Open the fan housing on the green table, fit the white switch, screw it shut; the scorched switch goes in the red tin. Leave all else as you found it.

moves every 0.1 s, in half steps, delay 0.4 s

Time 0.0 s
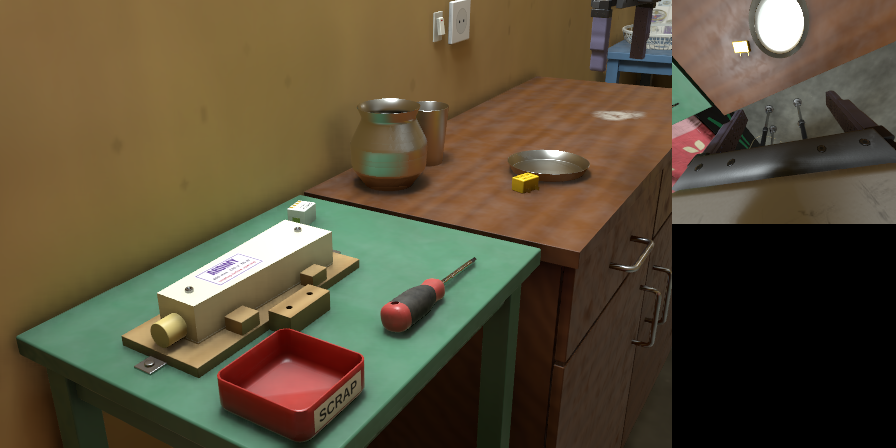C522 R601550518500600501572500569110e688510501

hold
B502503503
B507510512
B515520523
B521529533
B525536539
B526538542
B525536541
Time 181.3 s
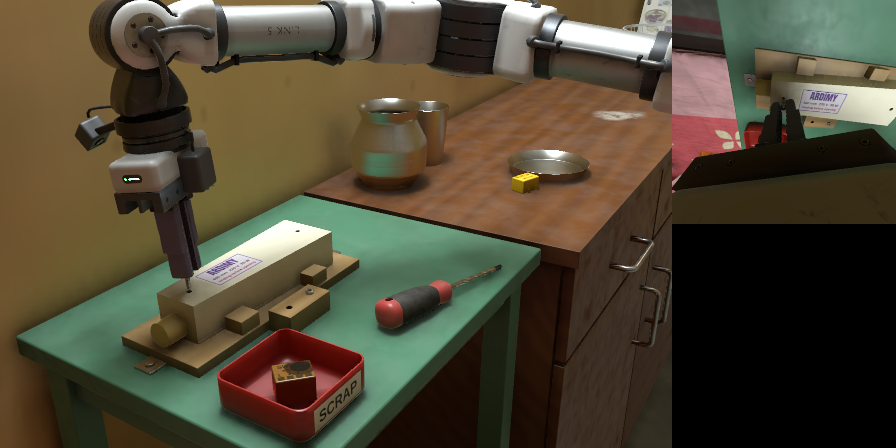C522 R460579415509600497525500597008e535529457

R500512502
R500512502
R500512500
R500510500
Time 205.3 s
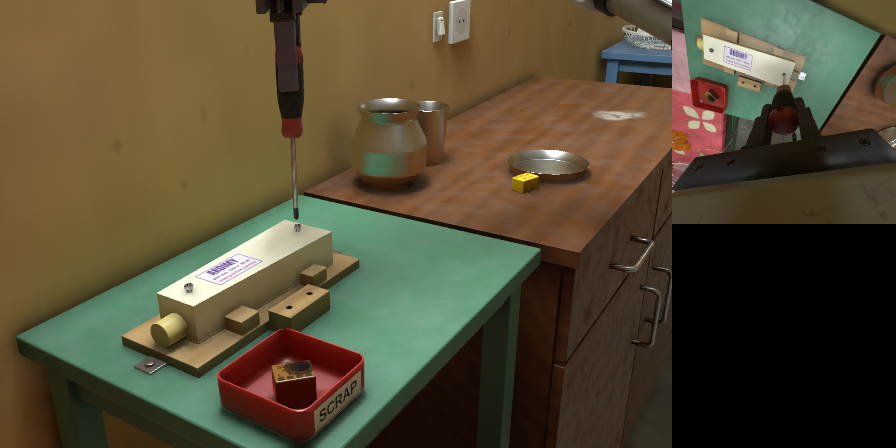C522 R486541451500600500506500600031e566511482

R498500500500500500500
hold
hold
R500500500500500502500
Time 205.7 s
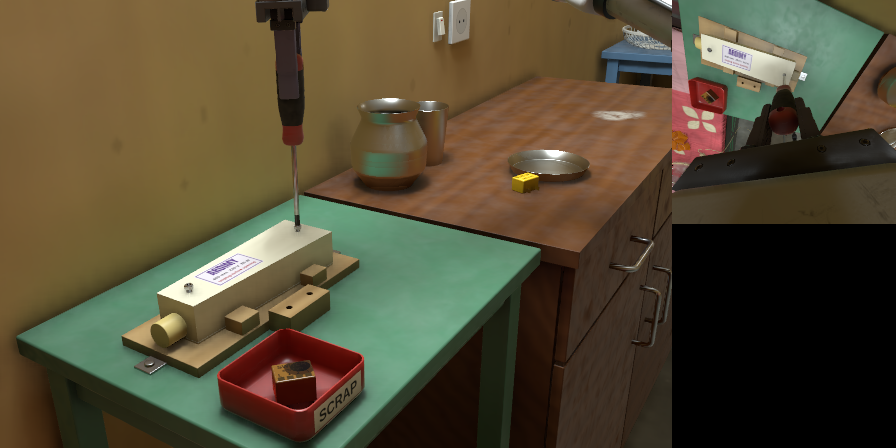C522 R486543451501600500506500600031e566511482

hold
hold
R498506500500500502500
R498512500500508502500
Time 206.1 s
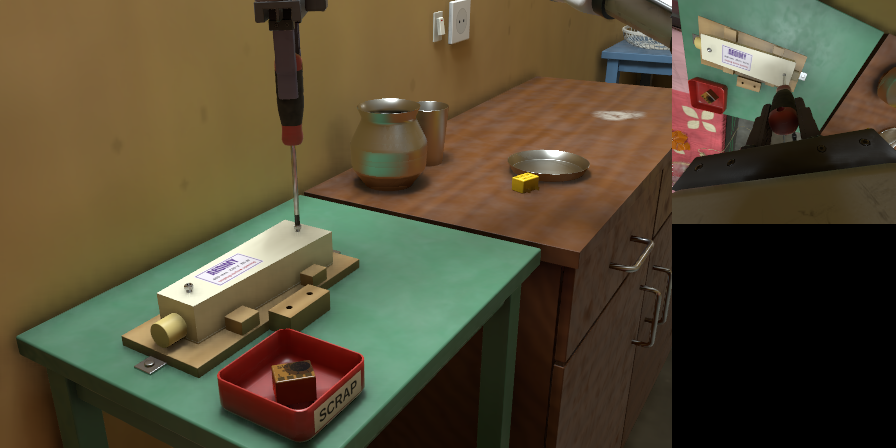C522 R486543451501600500506500600031e566511482

R496514498500546502500
R494514498500590502500
R494514498500616502500
R494512500500622502500
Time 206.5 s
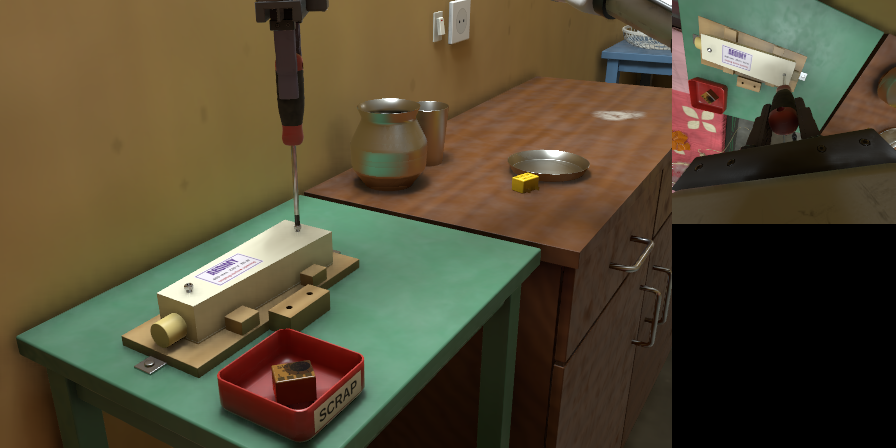C522 R486543451501600500506500600031e566511482

R494512500500622502500
R492512502500622502500
R494512502500622502500
R494512502500624502500
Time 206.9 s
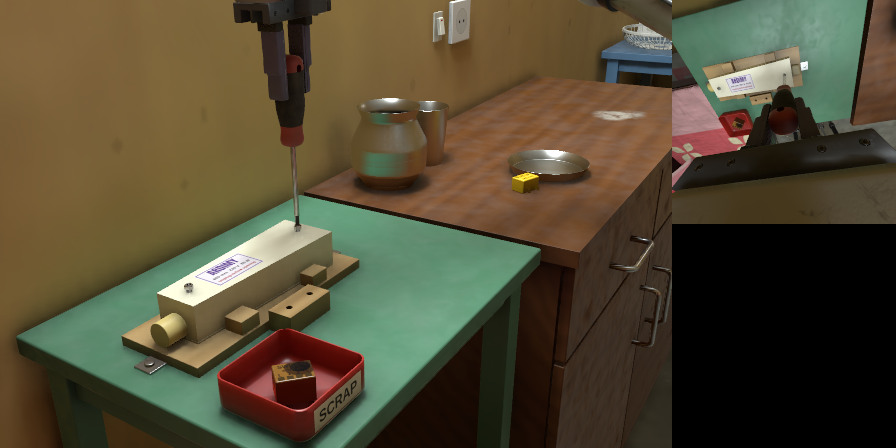C522 R486543451501600500571499571031e567507481

R494512502500624502500e504494500
R494512504500622502500e502498500
R496512504500622502500e500508504
R496512504500622502500e504506504
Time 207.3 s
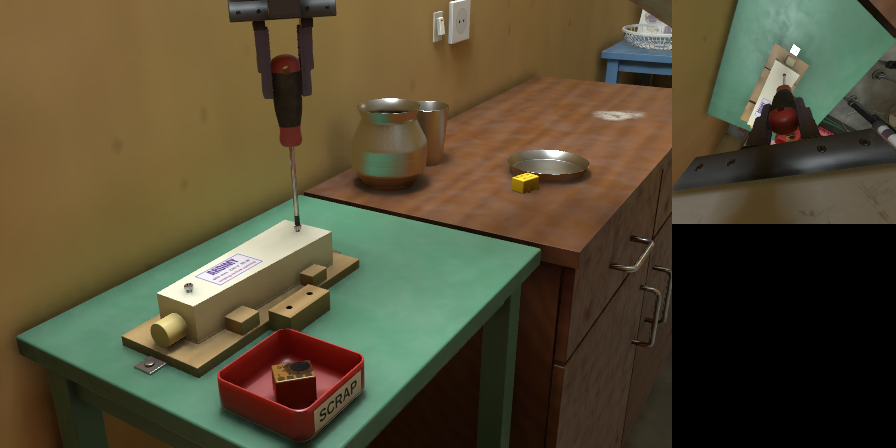C522 R485543451501600500600499505031e568504480

R498512504500622502500e506500504
R498512506500622502500e504506506
R498512504500622502500e506502504
R498512504500622502500e504510508
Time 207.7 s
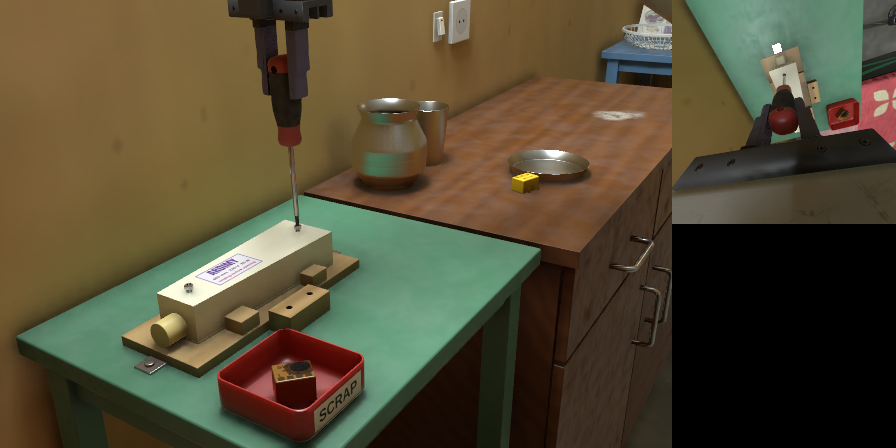C522 R484543451501600500561500421031e568502479

R500512504500624502500e506504506
R500512504500624502500e508502506
R502512502500622502500e508506506
R502512502500622502500e508500504
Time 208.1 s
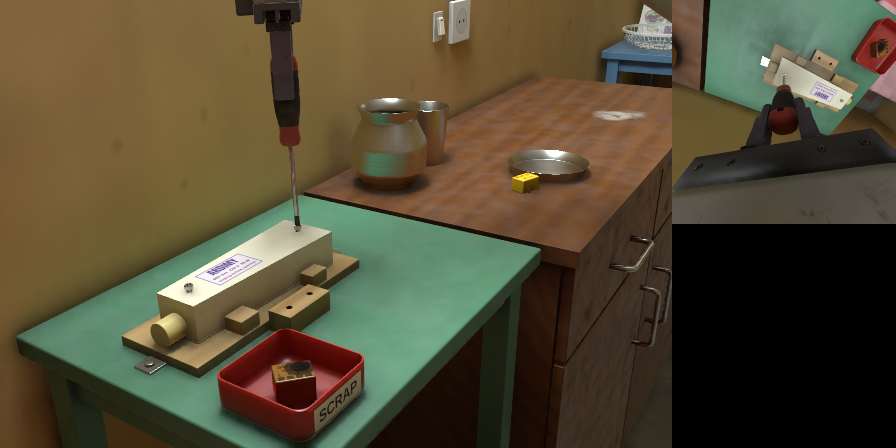C522 R484543452501600501482501402031e568502479

R502512500500622502500e506510508
R502512500500622502500e508502506
R500512498500622502500e504510508
R500512498500624502500e506504506
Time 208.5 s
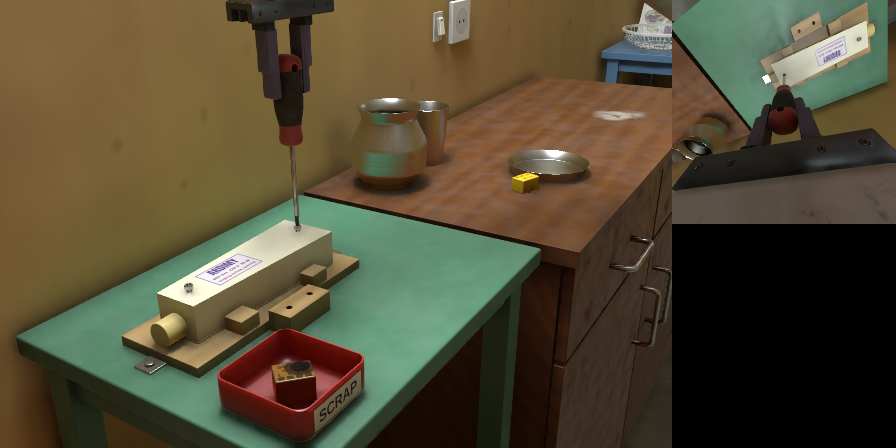C522 R485543453501600501414501449031e569501479

R500512498500622502500e508494500
R500512498500614502500
R498512500500576502500
hold
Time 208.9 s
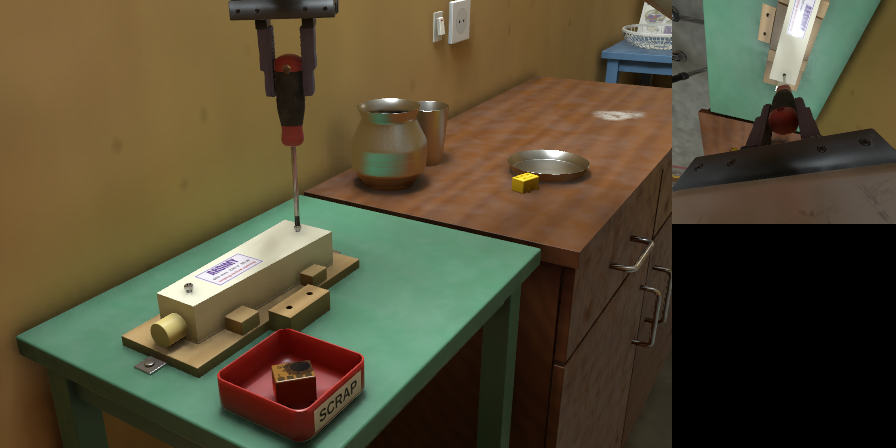C522 R486543452501600500402501520031e569502480

hold
R498512500500502502500
hold
hold
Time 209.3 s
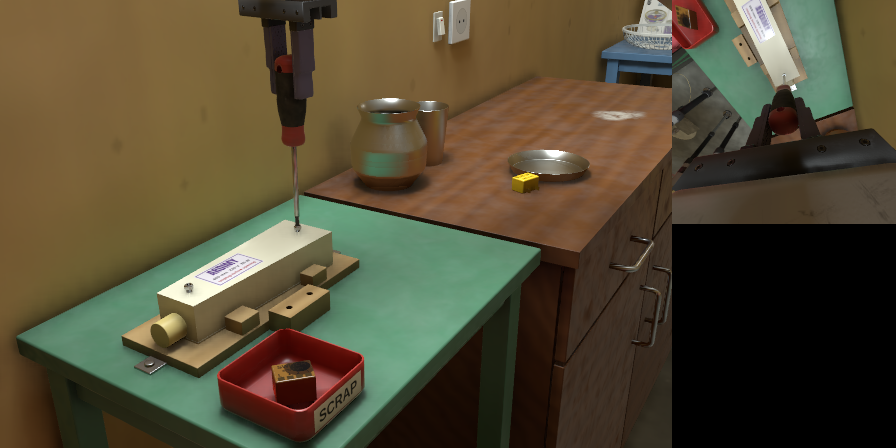C522 R486543452501600500434500575031e571498479

R498500502
R500490502498492502500
R498488502498452502500
R498492502500406502500
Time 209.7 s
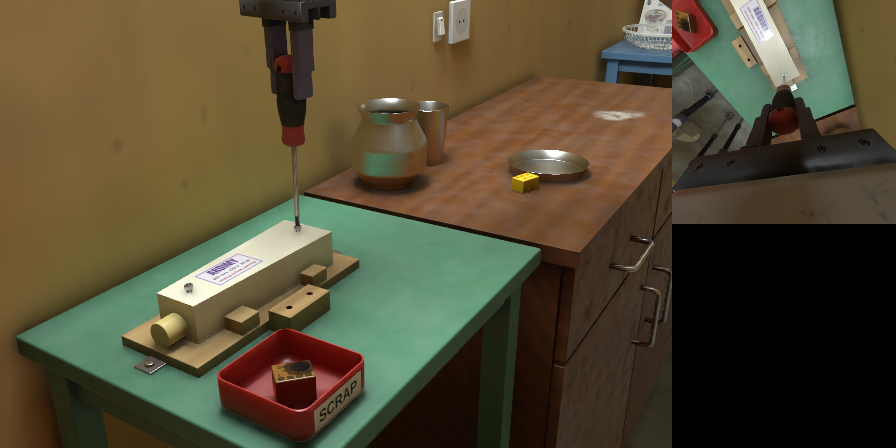C522 R486543452501600501435500576031e571498479

R498500504500382500500
R496500504500376500500
R496500502500376500500
R496500500500376500500
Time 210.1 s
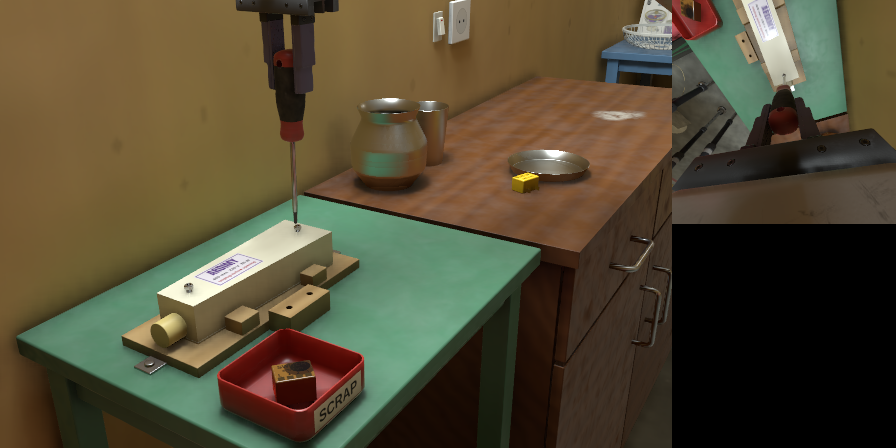C522 R486541452500600500420500560031e571499479

R496500500500376500500
R496500498500376500500
R496500498498376500500
R496500498498376500500e492516502
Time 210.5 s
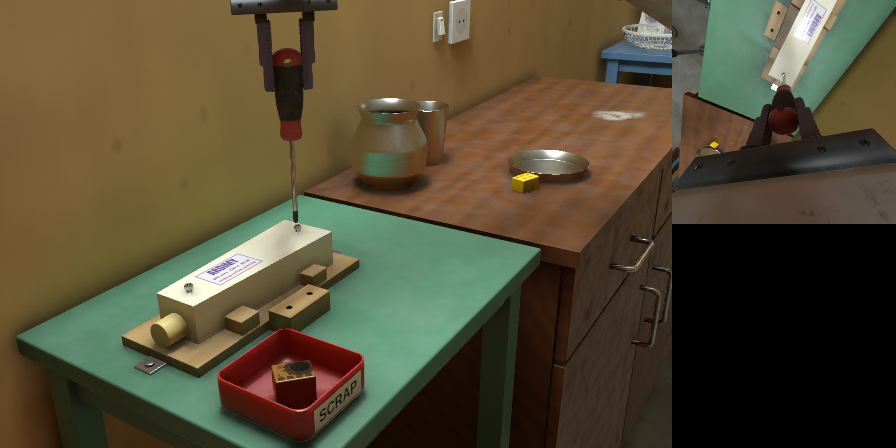C522 R485542453500600500402500479031e568504481

R498500496500376500500e496504500
R498500496500376502500
R498500496500376500500e498502500
R500500496498376500500e502494498
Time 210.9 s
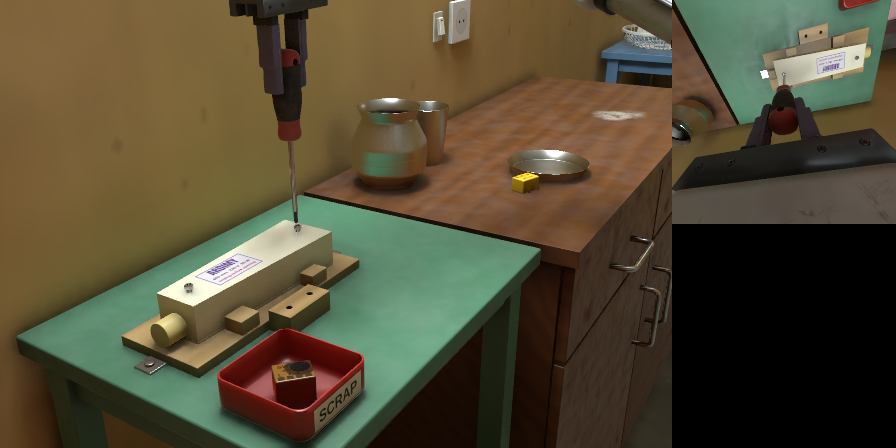C522 R484542452500600500463500407031e565510481

R502498496500376500500
R502498496500376500500e496506500
R502500496500376500500e502498500
R502500496498376500500
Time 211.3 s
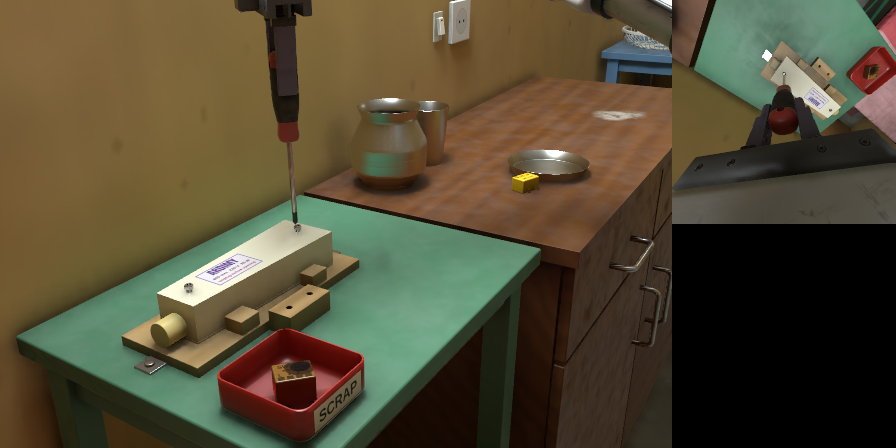C522 R484542452500600500547500412031e565510481

R504500498498376500500e504500502
R504500498500376500500e504492500
R504502500500376500500
R504504500500384500500e502506504
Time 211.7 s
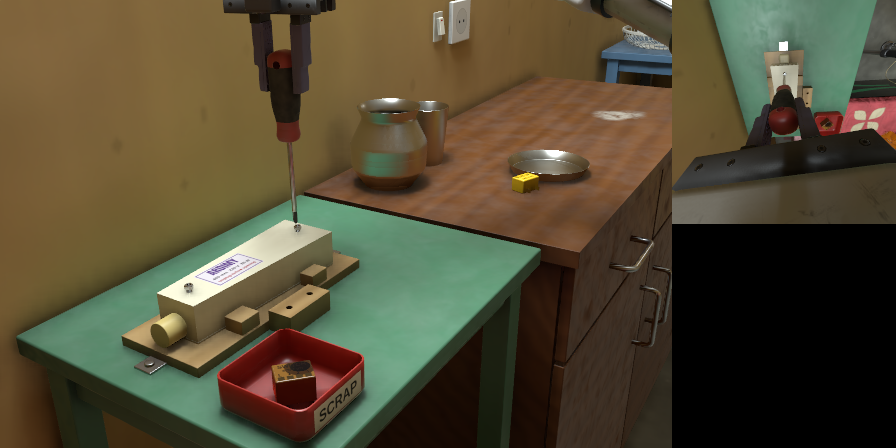C522 R485541451500600500598500479031e565511481

R502504500500424500500
R502500500500468500500
hold
hold
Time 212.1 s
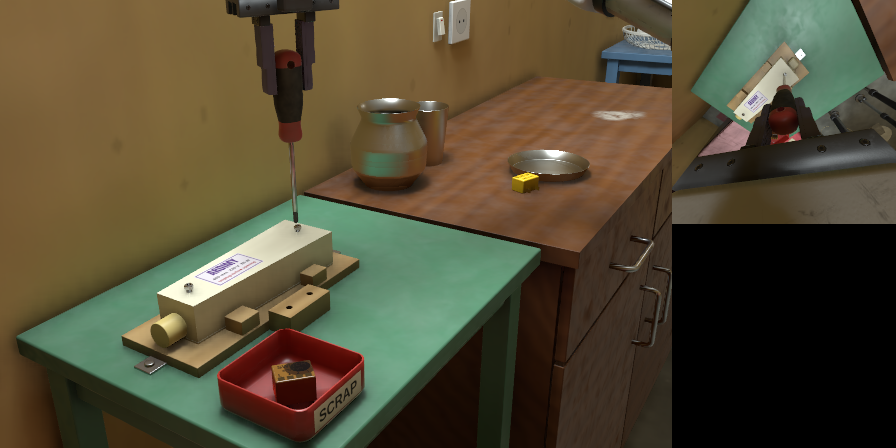C522 R485542451500600500586500552031e565510482

R502500500
R504502500
R502508502
R500514500500508500500
R498512500500548500500
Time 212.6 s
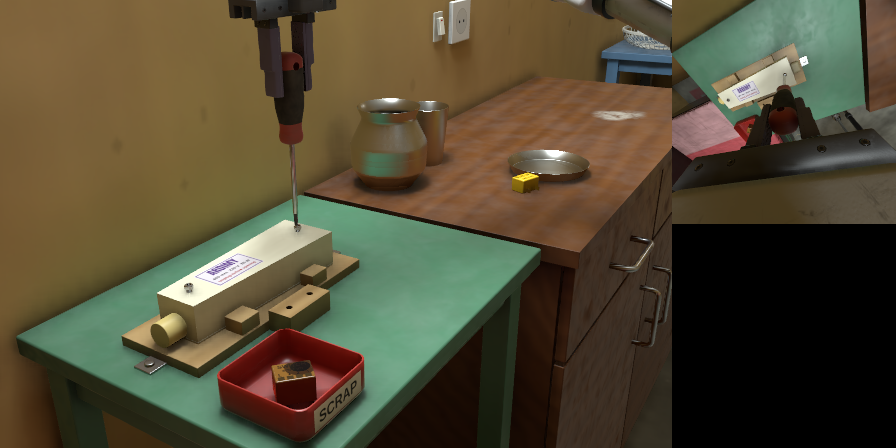C522 R486542451500600500571500570031e566511482

R496510500500592500500
R494510502500618500500
R494510502500624500500e509468490
R496510502500626500500e509468490
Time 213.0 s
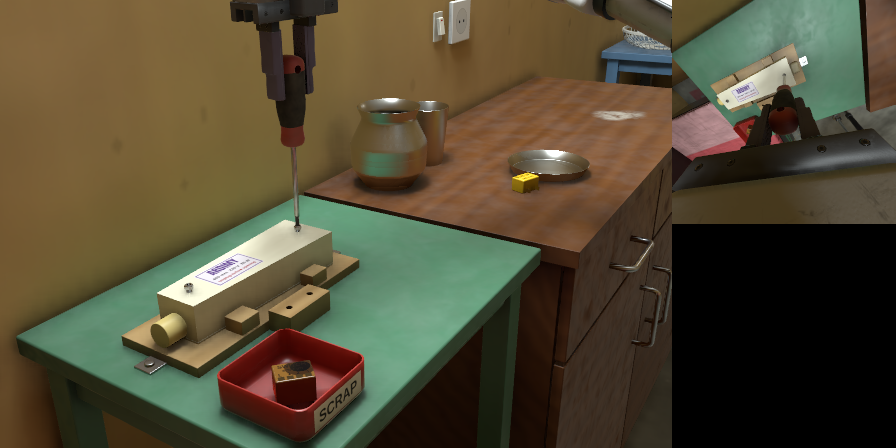C522 R486543451500600500572500569031e566512483

R496510504500626500500
R496510504500626500500
R496510506500626500500e504490496
R498510506500626500500e502498500
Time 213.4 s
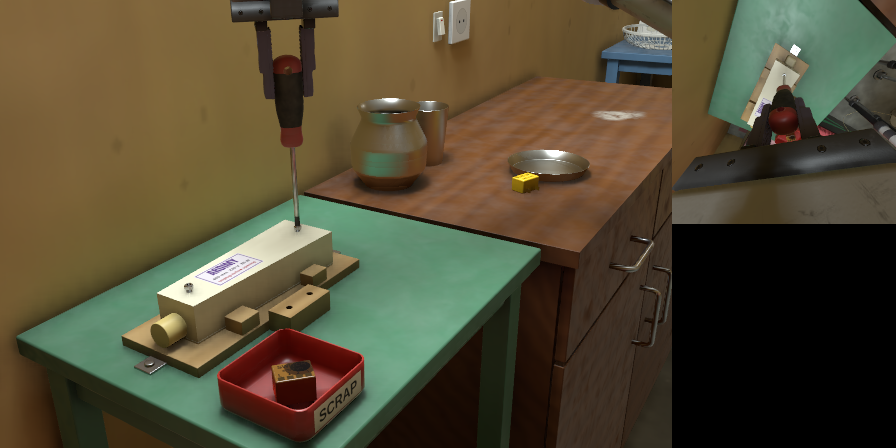C522 R485543451500600500600500504031e567507481

R498510506500626500500e502500502
R500510504500626500500e502504504
R500510504500626500500e504500502
R502510504500626500500e502510506
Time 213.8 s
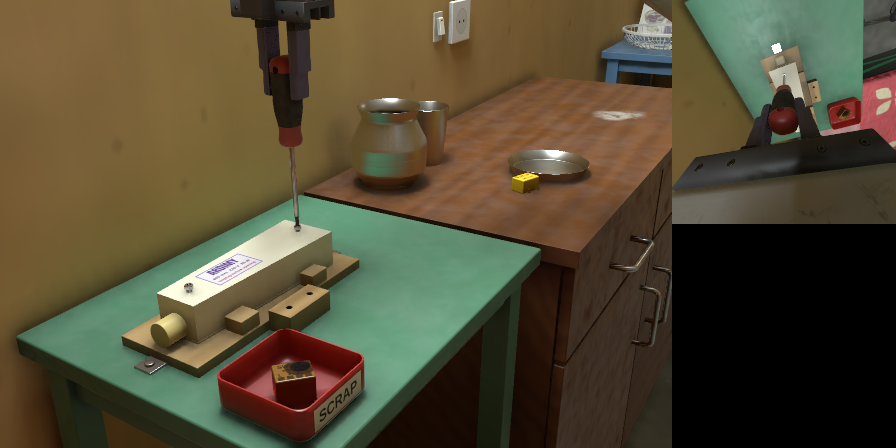C522 R485543451500600500559500420031e569502479

R502510504500626500500e506502504
R502510502500626500500e504508506
R502510502500626500500e504502504
R502510500500626500500e504504504
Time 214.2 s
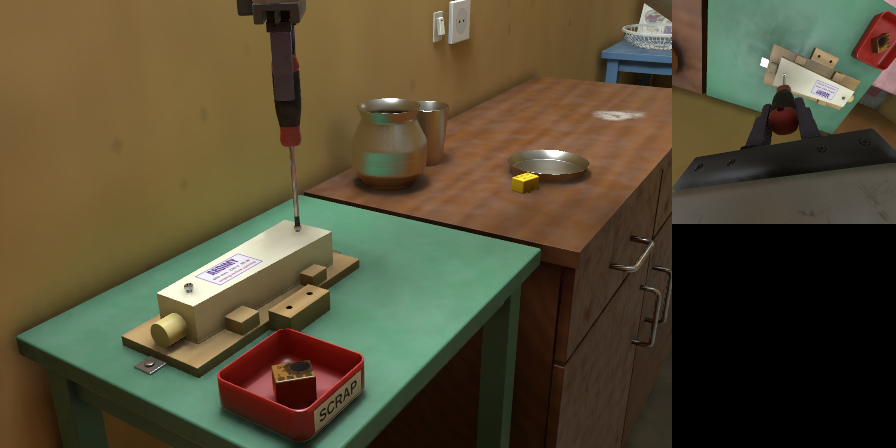C522 R485543452500600500477500403031e569502480

R502510500500626500500e504504504
R502510500500626500500e506500502
R502510498498626500500e504504504
R500510498500626500500e506498502
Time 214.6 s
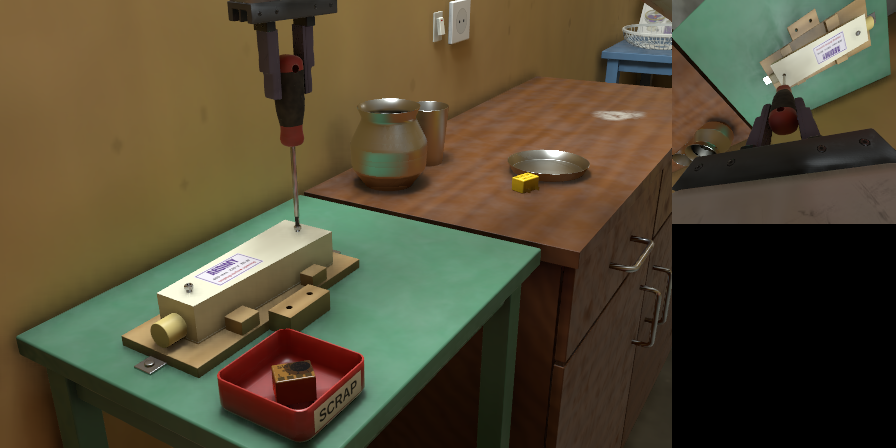C522 R485543453500600500411500455031e570501480

R500510496500618500500e508490498
R500510498500578500500
hold
hold
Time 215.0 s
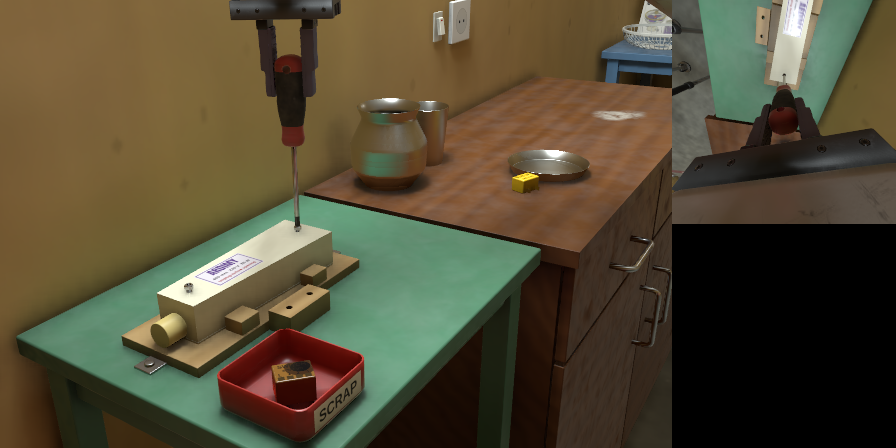C522 R486543452500600500404500529031e570501480

R498510500498502500500
hold
hold
R500498500
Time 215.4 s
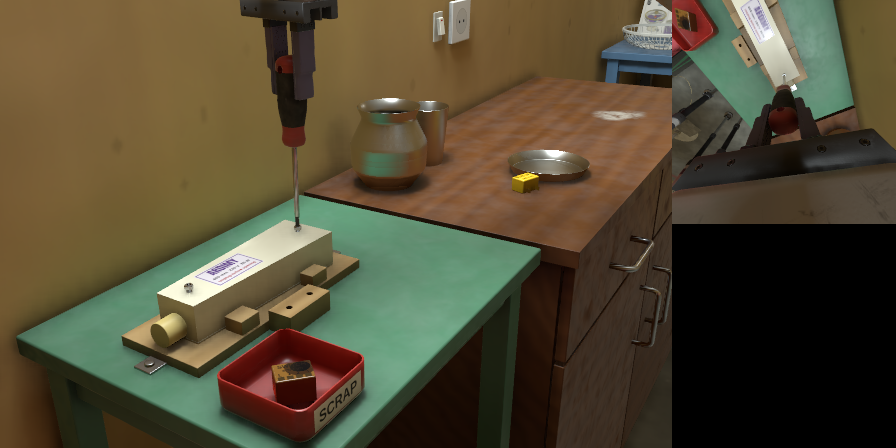C522 R486543452500600500434500575031e571499479

R500490500498492502500
R500488502498452502500
R498492504500408502500
R496498504500382500500
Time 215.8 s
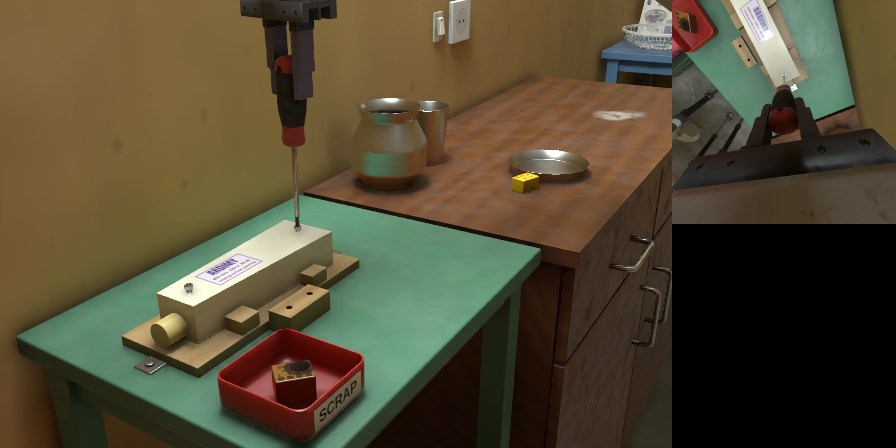C522 R486543452500600500435500576031e571499479

R496500502500376500500
R496500502500376500500
R496500500500376502500
R496500500500376500500
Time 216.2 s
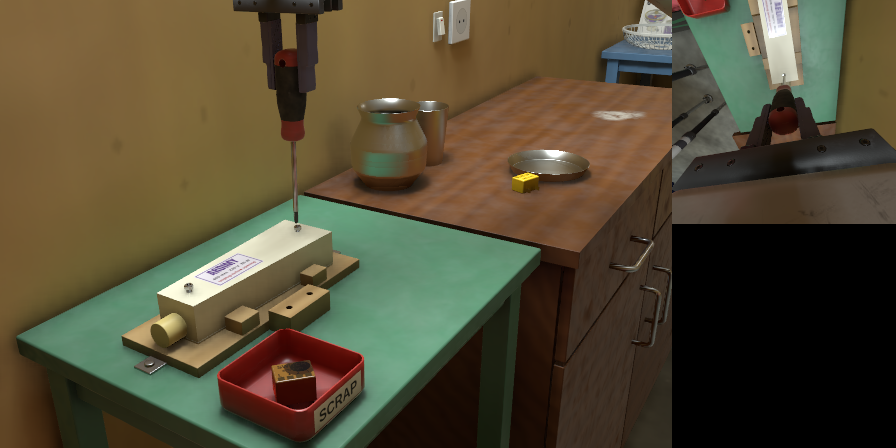C522 R486542453500600499405500532031e570502481

R496500500500376500500
R496500498500376500500
R496500496500376502500e494508500
R498500496500376502500
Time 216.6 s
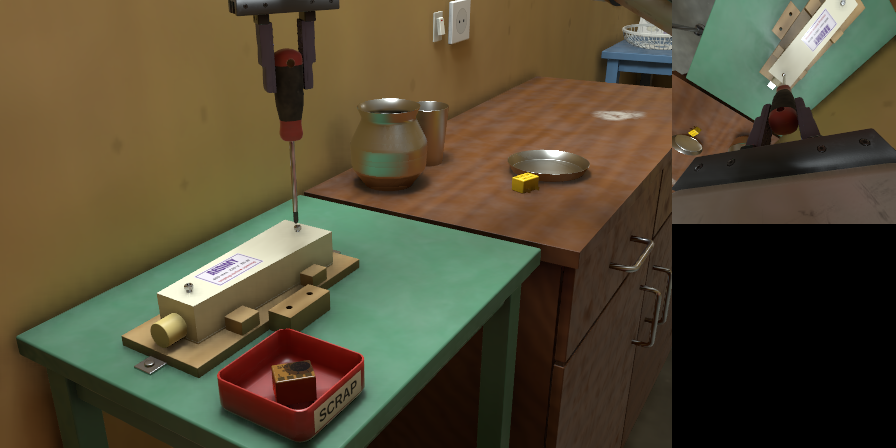C522 R485542453500600500409500458031e568507481

R498498496500376500500e496506500
R498500496500376500500e500494498
R500500496500376500500
R502498496500376500500
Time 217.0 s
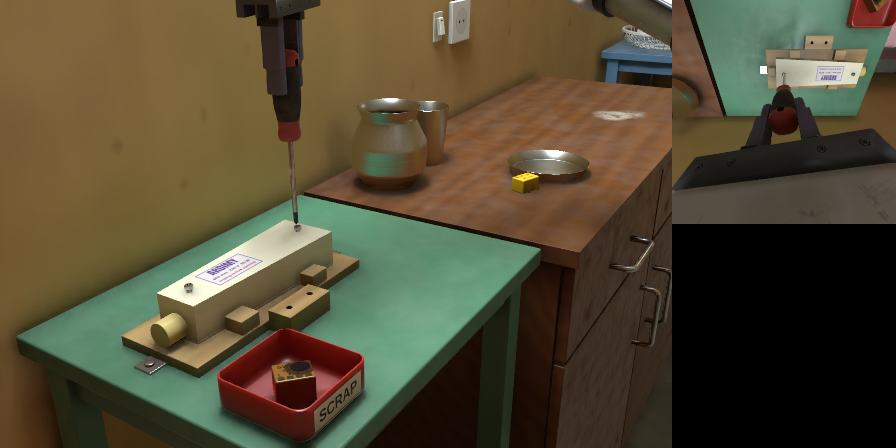C522 R485542452500600500484500401031e565511482

R502500496498376500500e500496498
R502500496498376500500
R504498498500376500500e502502502
R504500496500374500500e504494500
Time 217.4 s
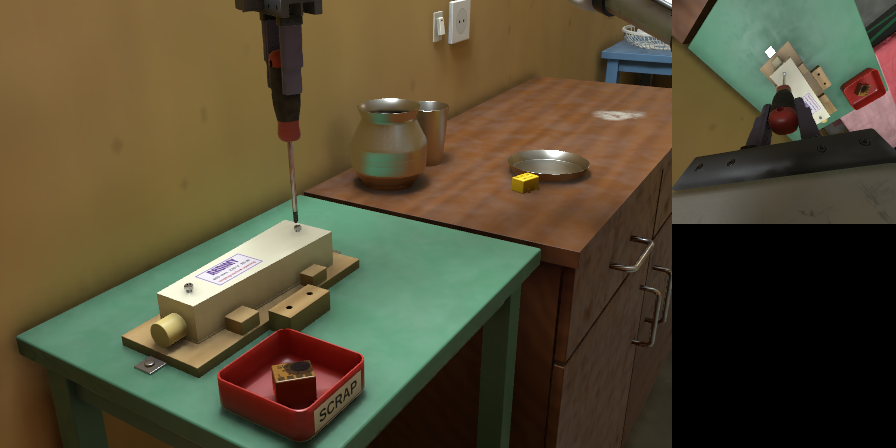C522 R485542452500600500556500417031e565510482

R504502498500376500500
R506502500500376500500e504504504
R504504500500384500500e506496502
R502510502500424500500
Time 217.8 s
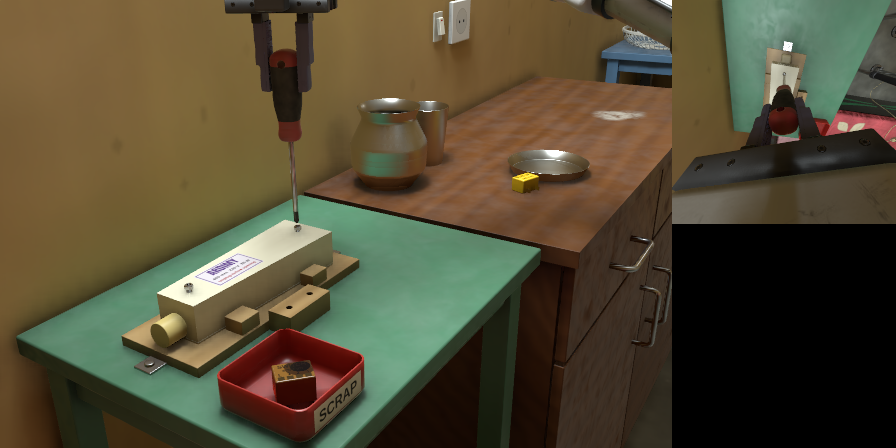C522 R485541451500600500599500490031e565511482

R502514500500476500500
R498512500500542500500
R496508500500592500500
R494508500500620500500
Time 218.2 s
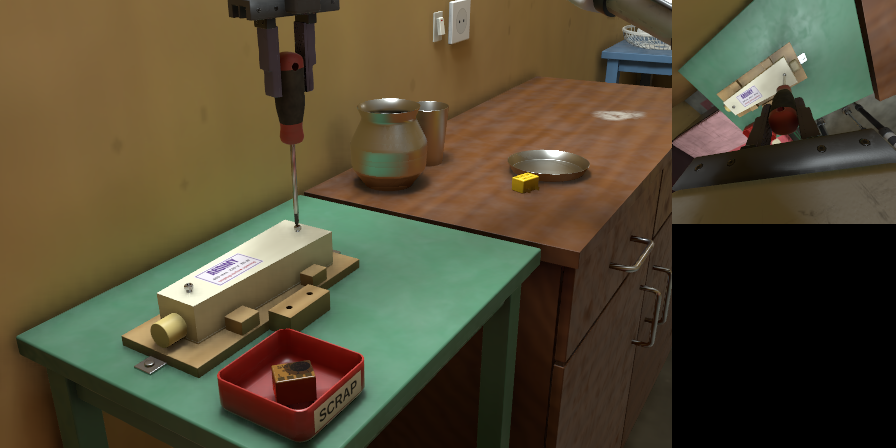C522 R486542451500600500575500566031e566510482

R494508502500626500500
R494508502500628500500
R496508504500626500500
R496508504500626500500
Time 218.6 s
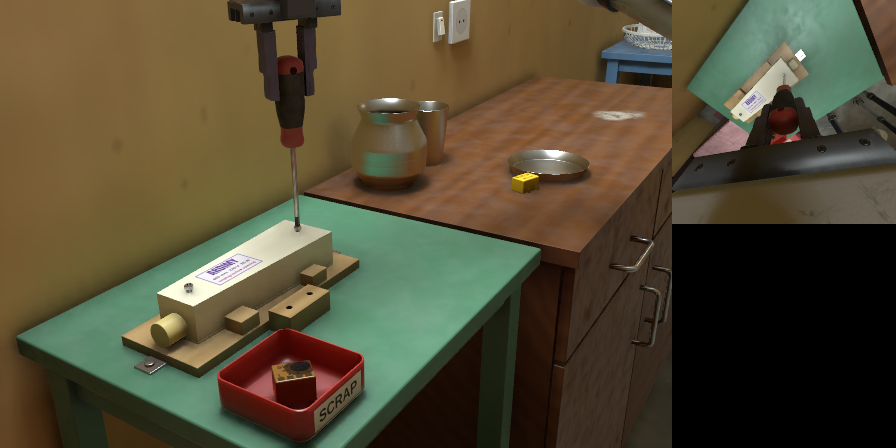C522 R486543451500600500597500526031e567507482

R498508506500626500500e506490498
R498508504500628500500e502502502
R498508506500628500500e504502502
R500508506500626500500e502508504
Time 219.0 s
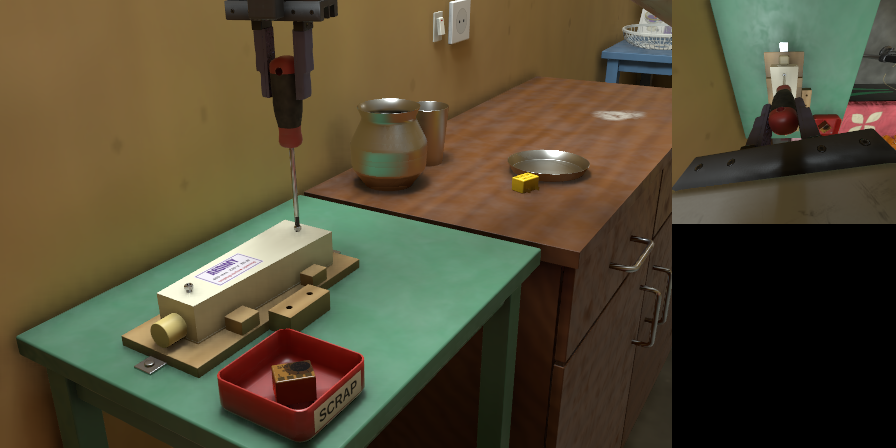C522 R485543451500600500582500443031e568502480

R500508504500626500500e504502504
R502508504500626500500e504508506
R502508504500628500500e506502504
R502508502500628500500e506504504
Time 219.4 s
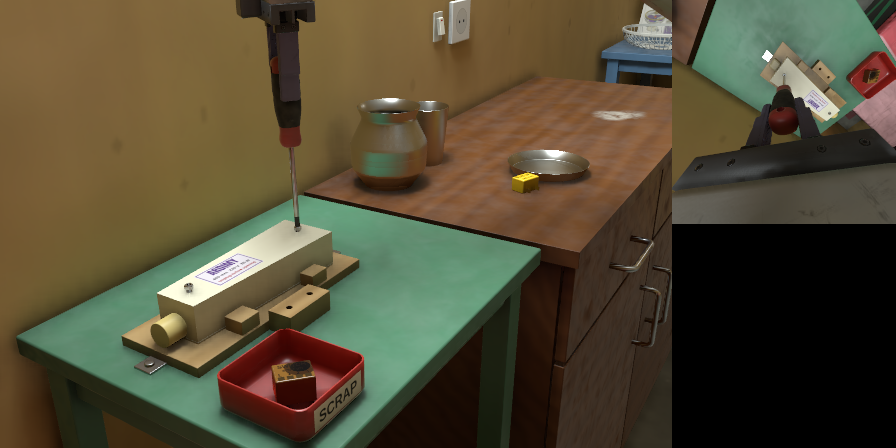C522 R485543452500600500520500402031e569501479

R502508502500626500500e504502504
R502508500500626500500e506500504
R504508500500626500500e506498502
R502508498500626500500e504508506
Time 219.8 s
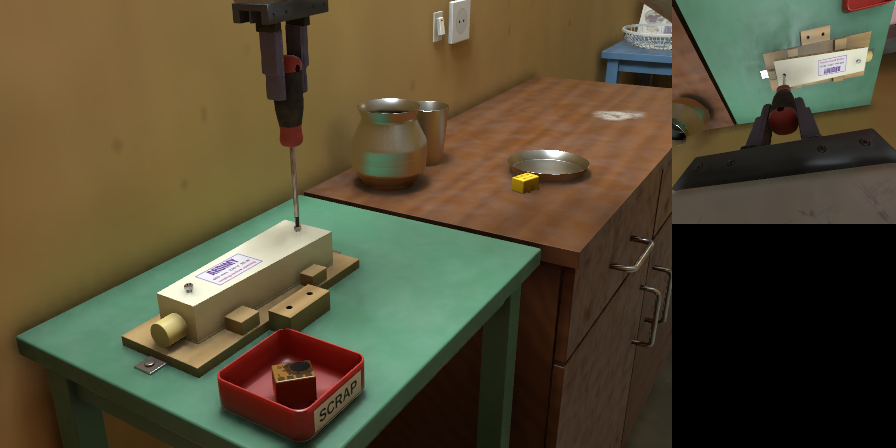C522 R485543453500600500429500429031e569502480

R502508498500626500500e504504504
R502508498500628500500e506488496
R502508496500620500500
R500508498500578500500
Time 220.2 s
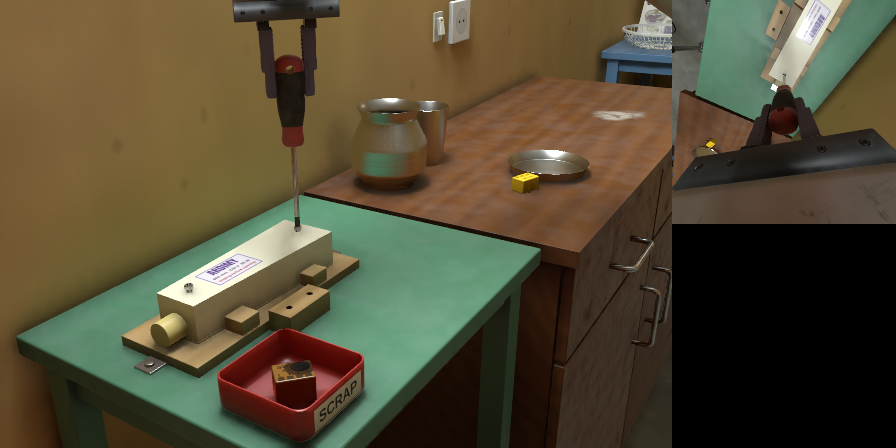C522 R486543453500600500400500507031e570502480

R498508500500534500500
hold
hold
R500498500
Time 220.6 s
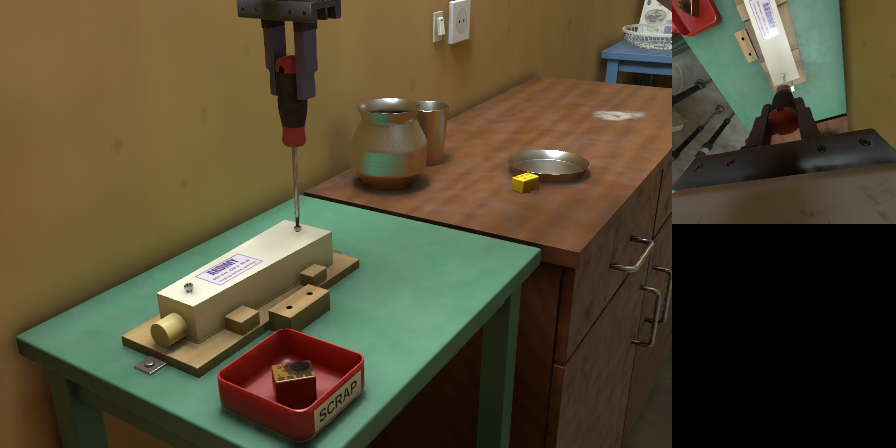C522 R486543452500600500432500573031e571498479

R498490500500494500500
R498488502500452500500
R498492502500408502500
R498498504498382500500
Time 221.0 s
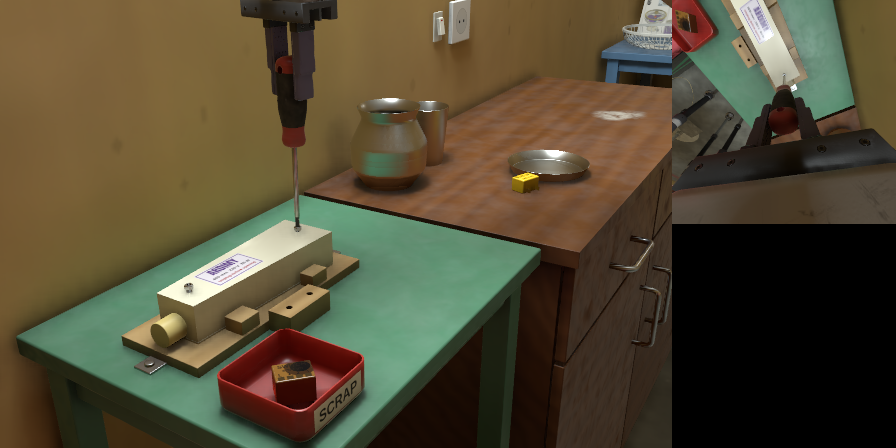C522 R486543452500600500435500576031e571498479

R496500504500376500500
R496500502500376500500
R496500500500376502500
R496500500500376500500
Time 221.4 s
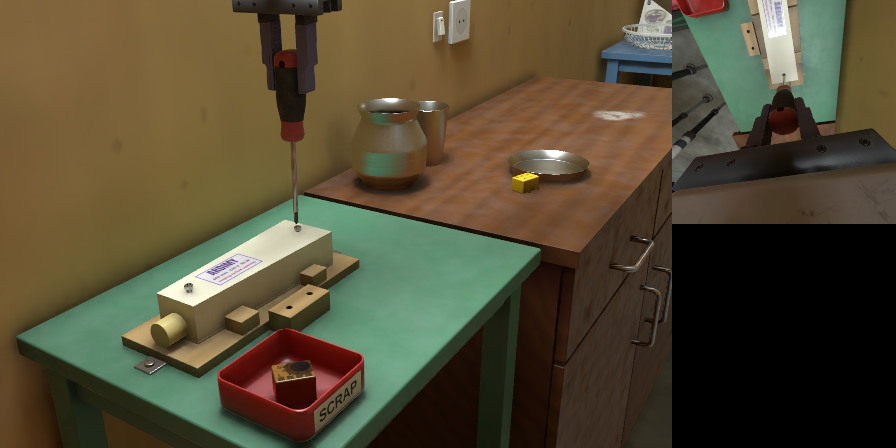C522 R486542453500600500405500533031e570501480

R496500500500376500500
R496498498500376500500
R496500498500376500500
R496500496500376500500e494506500
